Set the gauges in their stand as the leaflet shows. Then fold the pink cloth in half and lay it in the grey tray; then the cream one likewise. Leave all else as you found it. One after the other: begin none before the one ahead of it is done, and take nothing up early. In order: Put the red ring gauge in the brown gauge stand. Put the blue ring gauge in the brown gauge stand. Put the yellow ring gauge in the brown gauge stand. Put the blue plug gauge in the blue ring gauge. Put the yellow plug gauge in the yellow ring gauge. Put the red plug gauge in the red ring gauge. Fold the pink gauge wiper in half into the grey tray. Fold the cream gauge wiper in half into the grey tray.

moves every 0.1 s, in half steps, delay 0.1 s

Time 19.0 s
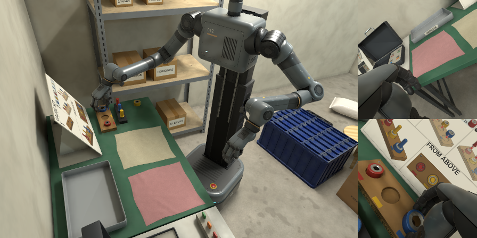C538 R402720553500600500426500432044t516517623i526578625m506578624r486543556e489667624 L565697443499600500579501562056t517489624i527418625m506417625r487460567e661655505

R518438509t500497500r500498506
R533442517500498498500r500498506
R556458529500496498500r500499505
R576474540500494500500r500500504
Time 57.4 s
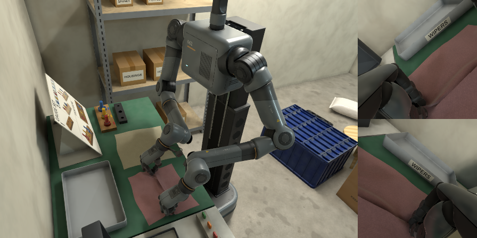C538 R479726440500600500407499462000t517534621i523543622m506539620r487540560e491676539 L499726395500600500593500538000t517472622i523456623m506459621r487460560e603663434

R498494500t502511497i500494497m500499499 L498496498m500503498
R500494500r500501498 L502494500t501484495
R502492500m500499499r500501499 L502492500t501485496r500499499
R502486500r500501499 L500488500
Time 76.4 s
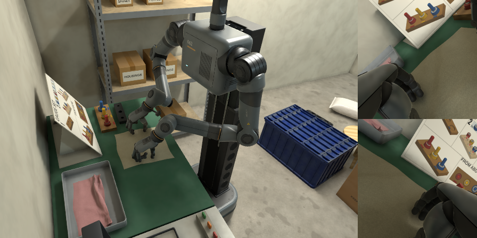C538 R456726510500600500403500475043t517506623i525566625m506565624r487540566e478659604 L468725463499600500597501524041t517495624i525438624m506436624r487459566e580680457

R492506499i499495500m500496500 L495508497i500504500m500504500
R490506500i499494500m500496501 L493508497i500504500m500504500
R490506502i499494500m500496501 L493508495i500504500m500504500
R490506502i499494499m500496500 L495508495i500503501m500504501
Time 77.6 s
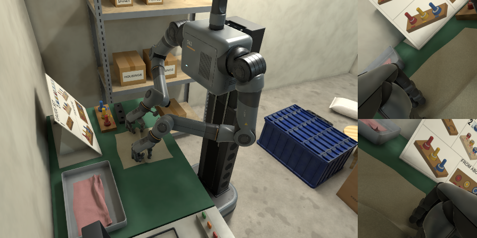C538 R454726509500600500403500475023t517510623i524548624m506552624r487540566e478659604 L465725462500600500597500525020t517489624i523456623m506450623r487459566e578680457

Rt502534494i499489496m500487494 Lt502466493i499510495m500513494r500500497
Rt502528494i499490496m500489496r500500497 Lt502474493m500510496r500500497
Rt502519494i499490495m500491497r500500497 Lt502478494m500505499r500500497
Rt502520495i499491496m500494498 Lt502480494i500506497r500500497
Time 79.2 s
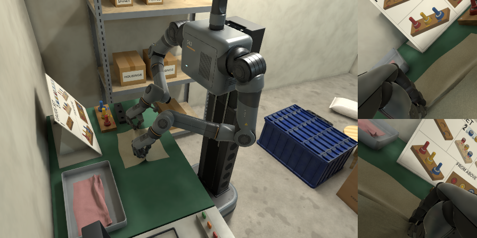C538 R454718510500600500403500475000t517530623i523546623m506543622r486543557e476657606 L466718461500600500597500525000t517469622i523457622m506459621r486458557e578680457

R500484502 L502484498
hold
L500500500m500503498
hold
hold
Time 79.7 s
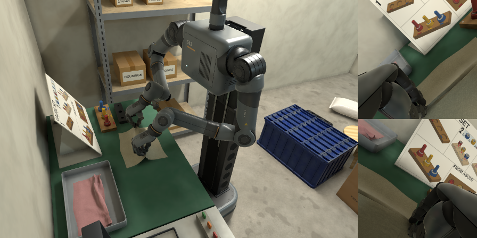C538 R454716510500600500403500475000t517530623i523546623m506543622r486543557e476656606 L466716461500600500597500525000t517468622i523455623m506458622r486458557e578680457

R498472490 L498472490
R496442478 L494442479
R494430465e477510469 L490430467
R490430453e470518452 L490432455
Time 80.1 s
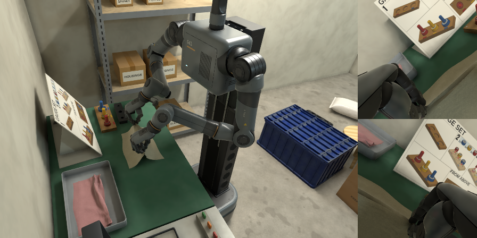C538 R453706506500600500403500475000t517530623i523546623m506543622r486543557e473657602 L465706457500600500597500525000t517468622i523455623m506458622r486458557e575680454

R483436436500496502500e465524435 L488436439498496502500
R478444420499492504500e462524419 L488442427499492504500
R474454409499492506500e460520409 L488452415499492506500
R473462403499492506500e462516405 L487462409497492507500
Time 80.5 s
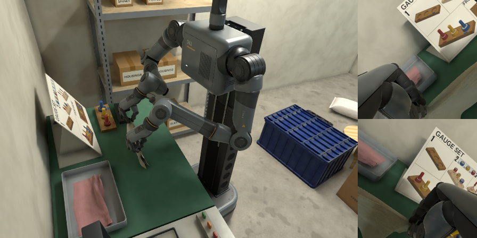C538 R448694489497600499404497471000t517530623i523546623m506543622r486543557e465662586 L462693442497600499596503529000t517468622i523455623m506458622r486458557e570678448

R473464401497490505500e466508404 L486466405497490507500
R471466401497490505500e468500408 L486466405497490507500
R469466402497490507500e471490410 L484466407497492507500
R465468402497490507500e473484413 L480470408497492507500
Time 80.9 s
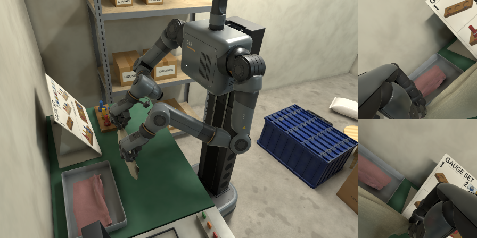C538 R441687468493600498407493464000t517530623i523546623m506543622r486543557e458663565 L458686421492600497593508535000t517468622i523455623m506458622r486458557e566676441

R457474404495492507500e476478421 L472476409497490507500
R449480405495494507500 L463480411497492509500
R443488412495496509500 L451486415495496509500
R438494419494498511500 L442494419494498511500
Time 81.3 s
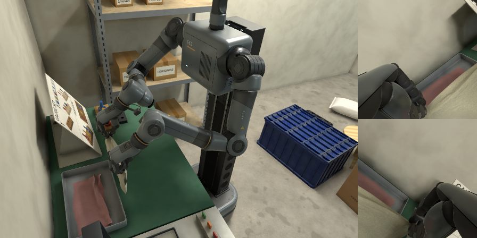C538 R430683447488599496409487460000t517530623i523546623m506543622r486543557e453657547 L450681402487599495591514540000t517468622i523455623m506458622r486458557e558672434

R430500425492498514500 L432500424494498513500
R425504429492500514500e489470449 L427504429494500513500
R424508432492500514500e493468448 L426506431494500513500
R422510434492500512500e499468445 L426508433494500513500
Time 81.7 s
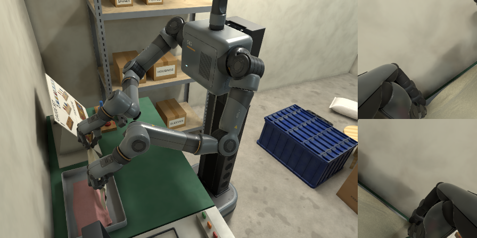C538 R414683430478597492411477460000t517530623i523546623m506543622r486543557e452651534 L434682385478597491589523540000t517468622i523455623m506458622r486458557e546666428

R432512445493500509500 L434510444494500511500
R440514457495500507500 L442514457495500507500
R448518470497500505500 L448518470497500505500
R454524479 L454522479
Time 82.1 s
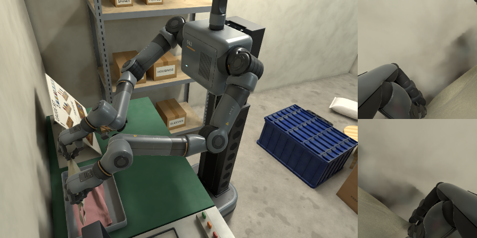C538 R401686420474596489412472461000t517530623i523546623m506543622r486543557e453645523 L420685375473596489587529539000t517468622i523455623m506458622r486458557e535658426

R461532486 L463530486
R472542491 L474540492
R494548501 L496548501
R512550510 L515548508
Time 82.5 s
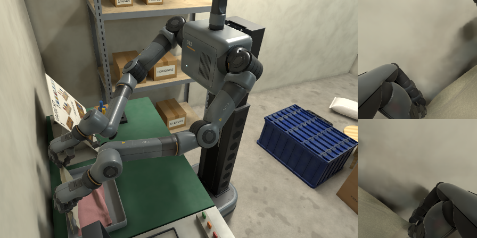C538 R395694417474596489412471461000t517530623i523546623m506543622r486543557e457644518 L415693372473596488587530539000t517468622i523455623m506458622r486458557e529655427

R527552516 L531550513
R533552517 L535550516
R538552518 L540554518
R542554519e506526523 L541554517
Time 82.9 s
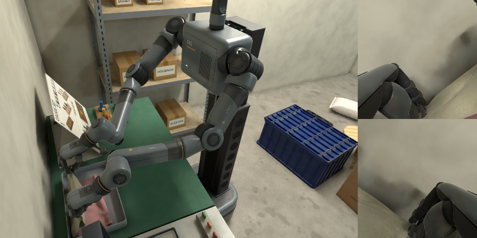C538 R402705421473596489413471461000t517530623i523546623m506543622r486543557e459650522 L422704376473595488587530539000t517468622i523455623m506458622r486458557e536662430

R542552521 L544550519
R542546521 L544546519
R542540519 L544540519500500498500
R541534517502500498500 L542534519
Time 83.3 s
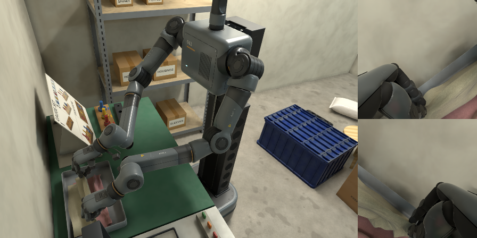C538 R412716425473596489413471461000t517530623i523546623m506543622r486543557e461656527 L432714380473596488587530539000t517468622i523455623m506458622r486458557e545669434

R540530518 L540532518502500498500
R533526517 L535528514
R520518511 L522516508
hold
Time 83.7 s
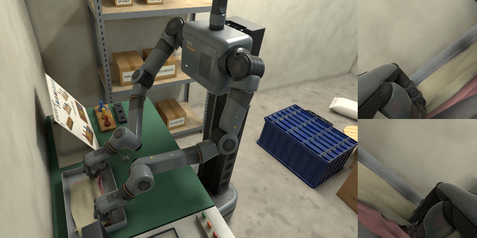C538 R419721428474596489412472461000t517530623i523546623m506543622r486543557e463660530 L439720383474596488588529539000t517468622i523455623m506458622r486458557e552672436

hold
hold
R500498500t501512497i500495498m500499499r500499500 L502500500t501491497i500503498m500500499r500500501
R502496502t501504499i501508502m500511502r500498504 L502498502t500498499i501491502m500488502r500501504
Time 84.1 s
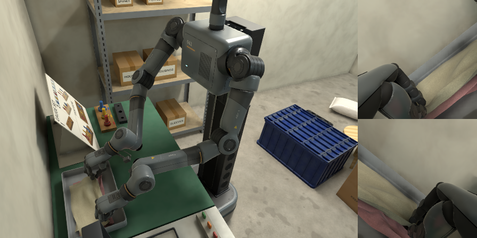C538 R419721428475596489412472461000t517530623i523546623m506543622r486543557e463660530 L439720383474596488588528539000t517468622i523455623m506458622r486458557e552672436

Rt500495500i502518502m500522503r500500506 L502496502t500507501i502476504m500474504r500500507
R502498502t500490501i502525501m500525503r500498508 L502496502t499512502i502479502m500473503r500502509
Rm500517501r500499507 Li501486500m500482501
R502498500m500509500 L502498502i501492499
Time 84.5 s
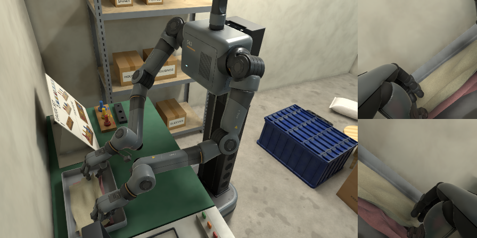C538 R420721428475596489412472461029t517523623i525569625m506568625r487541565e463660531 L439719383474596488588528539028t517477623i525433625m506430625r487460566e553672436

R502496502m500504499 Lt500502500
R502492502 L504492501
R502468502 L504468501
R506440501500500498500t500498500i500502500m500502500e480490514 L507442503502500498500t500502500i500498500m500498500
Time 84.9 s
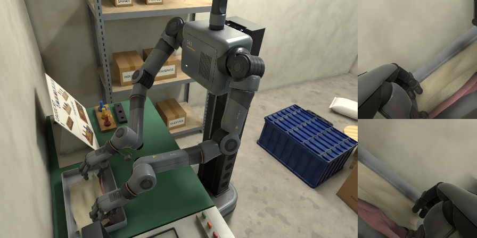C538 R420716429475596489412472461035t517521624i526572625m506572624r487541567e462660532 L440715383474596489588528539034t516478623i526428625m506428625r487460567e554673436

R524424510501500496500t500493500i501507500m500507500 L522428510503500495500t500507500i501493500m500493500
R544424519505500493500t500488500i501512500m500512500 L542426521503502491500t500512500i501487500m500488500
R562430528506500489500t500484500i501516500m500516500 L562430528504502487500t500516500i502484500m500484500
R572434530506500487500t500482500i502517500m500517500e497508521 L570436531506502487500t500518500i502483500m500483500
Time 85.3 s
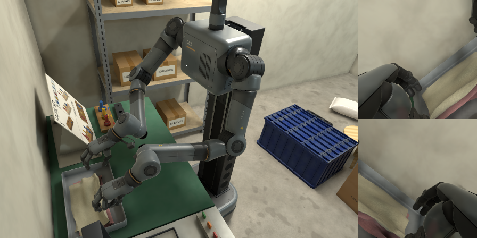C538 R429701432480597491411478460058t517510624i527584625m506584625r487541567e460660537 L449701387480597491589522539057t516490624i527416625m506416625r487460567e562673434

R566448529506502489500t500485501i502516500m500518500e500506514 L564448528506500489500t500518500i502484500m500482500
R550462522507502491500t500483498i501513499m500517500 L548462520505500491500t501517498i501487499m500483499
R526480512 L524480512503500493500
Ri501506499 Li501494499
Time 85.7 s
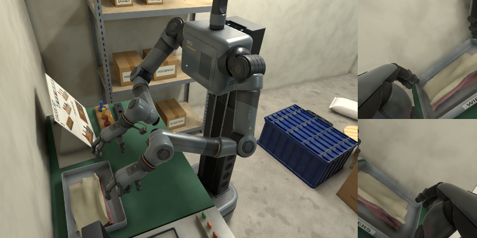C538 R440693437486599494409485461096t517489623i529602624m506606625r487541567e460661539 L460692392486599493590516540096t517511622i529398625m506395624r487460567e569673433

Lm500498500
R500502500500500498500 Lt500501500
hold
hold
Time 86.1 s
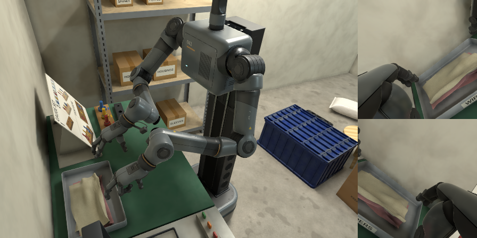C538 R440693437487599494409486461096t517487622i529604624m506607625r487541567e460661539 L459692392486599494591515540096t517513622i529396624m506393624r487460567e569673433

hold
hold
hold
hold
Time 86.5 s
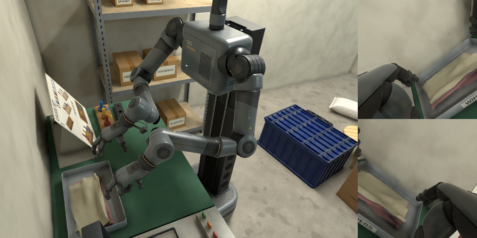C538 R440693437487599494409485461096t517487622i529604624m506607625r487541567e460661539 L459692392486599494591515540096t517513622i529396624m506393624r487460567e569673433

hold
hold
hold
hold
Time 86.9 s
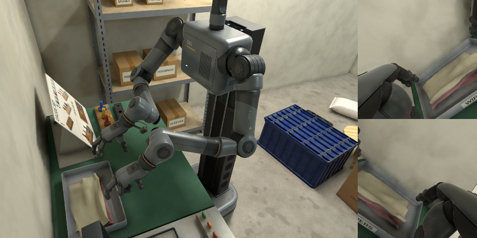C538 R440693437487599494409485461096t517487622i529604624m506607625r487541567e460661539 L459692392486599494591515540096t517513622i529396624m506393624r487460567e569673433

done
